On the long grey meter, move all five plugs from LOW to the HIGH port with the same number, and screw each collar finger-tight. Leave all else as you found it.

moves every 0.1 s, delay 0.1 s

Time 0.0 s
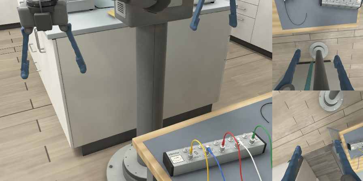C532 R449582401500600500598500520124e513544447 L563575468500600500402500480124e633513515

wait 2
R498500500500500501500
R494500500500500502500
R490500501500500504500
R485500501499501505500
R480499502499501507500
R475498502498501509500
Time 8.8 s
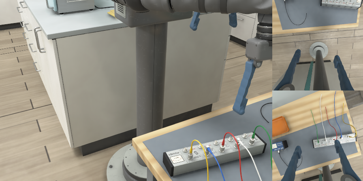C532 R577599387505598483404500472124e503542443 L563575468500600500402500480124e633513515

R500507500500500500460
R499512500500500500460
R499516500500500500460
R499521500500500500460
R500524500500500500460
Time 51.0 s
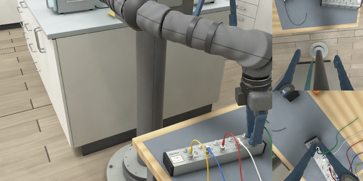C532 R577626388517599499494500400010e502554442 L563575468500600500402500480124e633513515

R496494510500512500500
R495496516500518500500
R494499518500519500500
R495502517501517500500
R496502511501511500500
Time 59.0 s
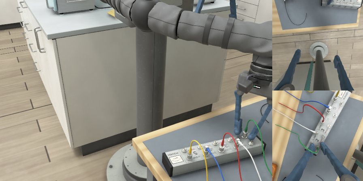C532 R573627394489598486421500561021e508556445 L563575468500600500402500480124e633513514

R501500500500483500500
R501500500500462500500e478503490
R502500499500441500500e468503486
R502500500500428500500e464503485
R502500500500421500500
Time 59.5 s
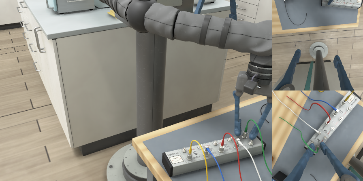C532 R574627394495598483403500525021e501557442 L563575468500600500402500480124e633513515

R502500501500418500500
R502500501501417500500
R502500501501418499500
R502499501500429499500
R501499501500445499480
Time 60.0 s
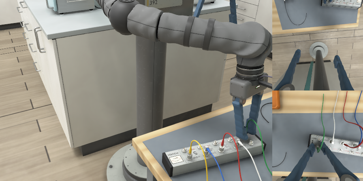C532 R574627394512599489433500426021e492556439 L563575468500600500402500480124e633513515

R501499501500465499500
R500500500500481500500
hold
hold
hold
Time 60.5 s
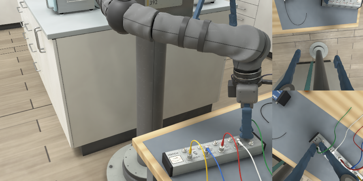C532 R575627394516598494468500405010e491556439 L563575468500600500402500480124e633513515

R500500500500502500500
R499501500500517500500
R499501499500538500500
R499501499500559500500
R498501499500572500500e510505504
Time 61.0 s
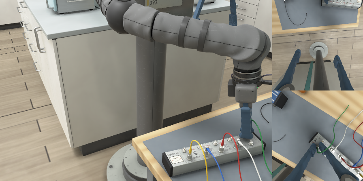C532 R575627394515598492455500410010e491556439 L563575468500600500402500480124e633513515

R498501499500579500500
R498501500500582500500
R498501500500583500500
R498501501500582500500
R498501501500571500500
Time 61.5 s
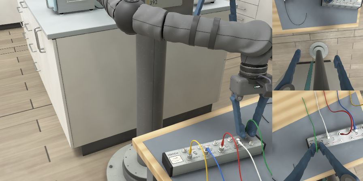C532 R574627394501598483400500492010e498557441 L563575468500600500402500480124e633513514

R499501501500556500510
R500501501500536500500
hold
hold
hold
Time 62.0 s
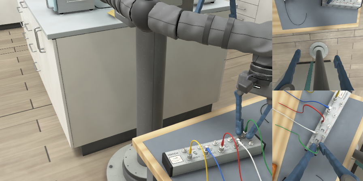C532 R573627394489598486420499560019e509557446 L563575468500600500402500480124e633513515

hold
R500499500500499499500
R501499500500483499500
R501500499500462500500
R501500499500441500500
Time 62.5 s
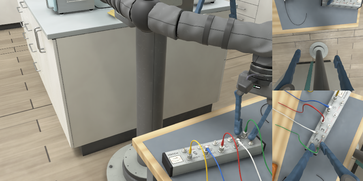C532 R573627394491599485413500550021e506557444 L563575468500600500402500480124e633513515

R502500499500428500500e464502485
R502500500500421500500e464502486
R502500501500418500500e468502489
R502500501500417500500
R502500502500418499500
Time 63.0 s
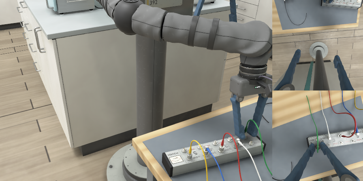C532 R574627394508599485413499451021e494557440 L563575468500600500402500480124e633513515

R501499501500430499500
R501499501500445499480
R501499501500465499500
R501500501500481500500
hold
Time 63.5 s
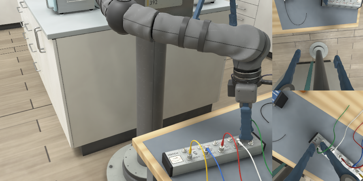C532 R575627395516598494464500407019e491556439 L563575468500600500402500480124e633513515

R500500500
hold
hold
hold
R499500499500521500500
R499500499500543500500
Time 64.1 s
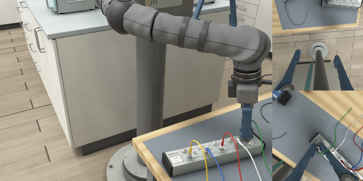C532 R575627395516599494468500405010e491556439 L563575468500600500402500480124e633513515

R499500499500564500500
R498500499500575500500
R498500499500580500500
R498500500500582499500e526505509
R498500500500582500500
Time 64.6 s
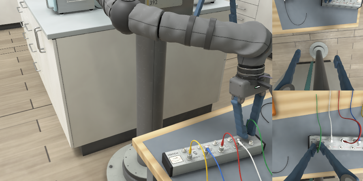C532 R574627394504599483403500474010e496556440 L563575468500600500402500480124e633513514

R498501500500580500500
R499501501500568500500
R500501501499552500510
R500501501499532500500
hold
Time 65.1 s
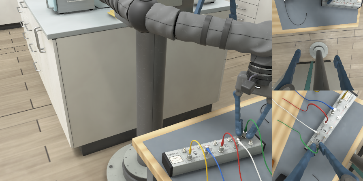C532 R573627394490598486417500557017e508557445 L563575468500600500402500480124e633513514

R500500500500507499500
R500499500500499499500
R501500500500479500500
R502500500500457500500
R502500499500438500500
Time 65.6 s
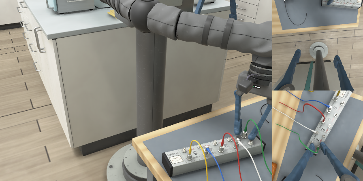C532 R573627394492598484412500547021e506557444 L563575468500600500402500480124e633513515

R502499499500426500500
R502500500500421500500
R502500501500418500500
R502500501500418500500e476501492
R502500501500420500500e483501495
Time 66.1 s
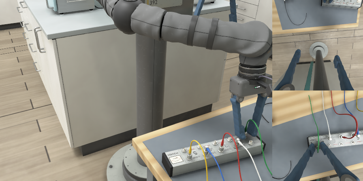C532 R574627394507598484410499457021e495556440 L563575468500600500402500480124e633513515

R501500501500432499500
R501500501500448499480
R500499501500468499500
hold
hold
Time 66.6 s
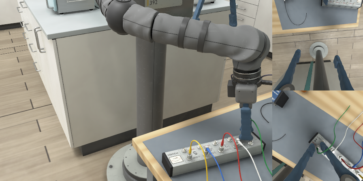C532 R575627395516598494465500406021e491556439 L563575468500600500402500480124e633513515

R500500500
hold
R500500500500503500500
R500500499500521500500
R499500499501542500500
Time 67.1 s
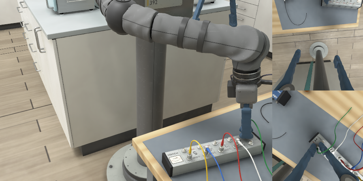C532 R575627395517598494467500406010e491556439 L563575468500600500402500480124e633513515

R499500498501562500500
R499500498501574500500
R498500499500579500500
R498500499500582500500
R498500500500583500500
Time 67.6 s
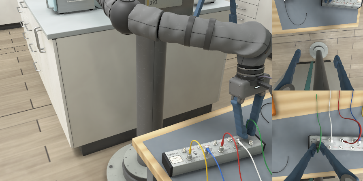C532 R574627394506599484407500463010e494556440 L563575468500600500402500480124e633513515

R498500500500581500500
R499500501500568500500
R500500501500552500510
R500500501500532500500
hold
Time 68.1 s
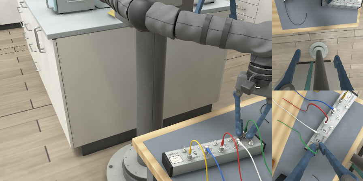C532 R573627394490598486416500554010e506556444 L563575468500600500402500480124e633513514

hold
hold
hold
R501501500500497500500
R501500500500479500500e487504494
R501500499500458500500
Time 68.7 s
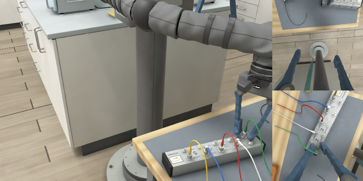C532 R573627394489598487421500561020e509556445 L563575468500600500402500480124e633513515

R501500499500438500500
R502500499500426500500
R502500500500420500500
R502500501500418499500
R502500501500418499500
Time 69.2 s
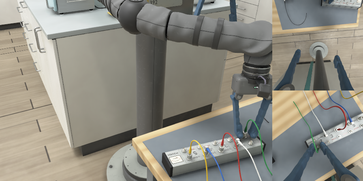C532 R574627394501599483401499489020e498557441 L563575468500600500402500480124e633513515

R502500502500420499500
R502499501500432499500
R501500501500448499480
R500500500500468500500
hold
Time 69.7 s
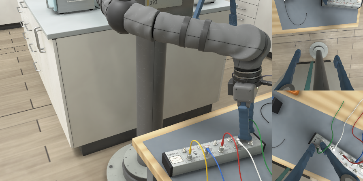C532 R575627394515598492455500411020e491555439 L563575468500600500402500480124e633513515

hold
R500500501500498500500
hold
R500500500500503500500
R500500500500521500500
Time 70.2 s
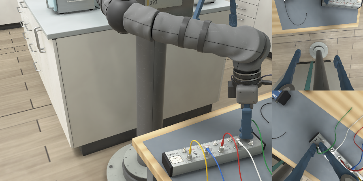C532 R575627394516598494468500405010e491555439 L563575468500600500402500480124e633513515

R499500499500542500500e500505501
R499500499500562500500
R498500499500574500500
R498500499500580500500
R498500500500582499500
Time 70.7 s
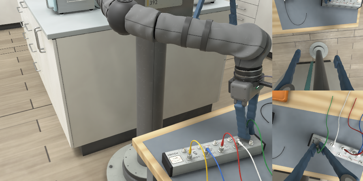C532 R574627394511599487424500435010e492556439 L563575468500600500402500480124e633513515

R498500500500583499500
R499500501500581499500
R499500501500568500500
R500500501500552500510
R501500501500532500500
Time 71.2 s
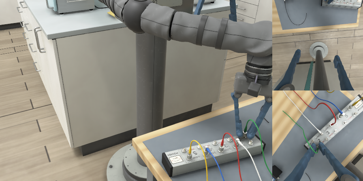C532 R573627394493598484407500537010e504557443 L563575468500600500402500480124e633513514

hold
R501500500
R500500500500498500500
R500500499500479500500
R501500499500458500500
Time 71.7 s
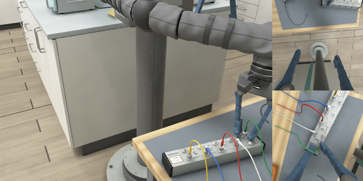C532 R573627394489598486420500560020e508556445 L563575468500600500402500480124e633513515

R502500499500438499500e466502485
R502499500500426499500e463503485
R502500500500420499500
R502499500500418500500
R502500501500418500500
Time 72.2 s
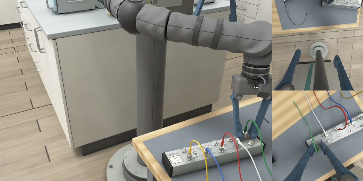C532 R574627394502599483401500489020e498557441 L563575468500600500402500480124e633513515

R502500502500420500500
R501500502500432499500
R501500501500448499480
R500500500500468499500
hold
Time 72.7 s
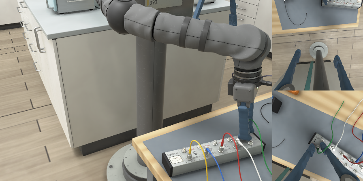C532 R575627395515599492455500411020e491556439 L563575468500600500402500480124e633513515

R500500500
hold
hold
hold
hold
R500500499500521500500
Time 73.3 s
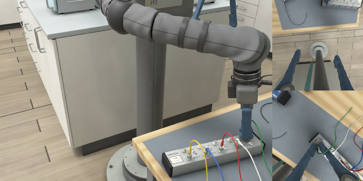C532 R575627395516598494468500405010e491556439 L563575468500600500402500480124e633513515

R499500499500543500500
R499500499500564500500
R498500499500574500500
R498500499500579500500e519504506
R498500500500582500500
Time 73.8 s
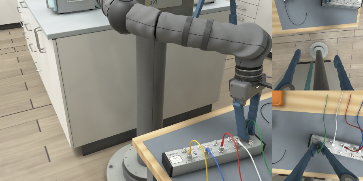C532 R574627394508598485412500453010e494556440 L563575468500600500402500480124e633513515

R498500500500583500500
R499500501500581500500
R500500501500568500500
R500500501500552500510
R501500501500532500500
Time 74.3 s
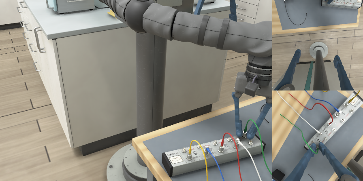C532 R573627394491599485413499549010e506557444 L563575468500600500402500480124e633513514

hold
hold
hold
hold
R500501500500497500500
R500500500500479500500
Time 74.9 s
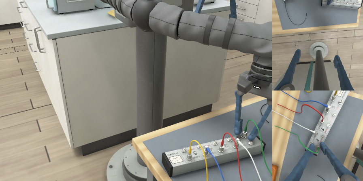C532 R573627394489598486421500561020e509557446 L563575468500600500402500480124e633513515

R501500499500458500500
R502500499500437500500
R502500499500426499500
R502500501500420499500e463502486
R502500501500418499500e468502489
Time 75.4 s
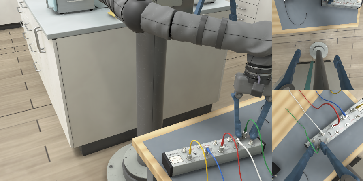C532 R574627394498598483401499511020e501556442 L563575468500600500402500480124e633513515

R502500502500418500500e475501492
R502499501500420500500e484499495
R501499501500432500500
R501500501500448499480
R500500501500468499500
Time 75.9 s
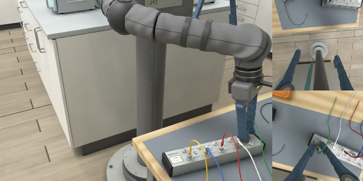C532 R575627394514599491450500414020e491556439 L563575468500600500402500480124e633513515

hold
R500500500
hold
hold
R500500500500503500500
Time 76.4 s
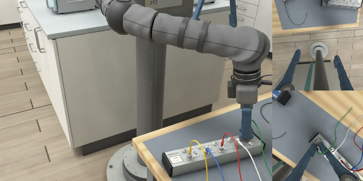C532 R575627395517598494468500405010e491556439 L563575468500600500402500480124e633513515

R500500499500521500500
R499500499500542500500
R499500498500562500500
R498500498500574500500
R498500499500580500500
